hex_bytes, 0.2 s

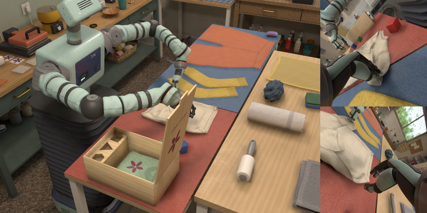R 93 909 1184, 17 98 -7, 67 -6 74, 30, tips 13 18 105, 18 61 106, 4 60 105. L 56 975 1504, -2 100 -6, 22 6 97, 0, tips 10 -35 104, 18 -39 104, 3 -39 106. Base. Camera 1004, -2 58 81, 100 3 0

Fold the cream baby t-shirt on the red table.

7E87F380F7EA7F57FEA12800800800800800800800800800800800800800800800FFF800800800800800800800800800800800800
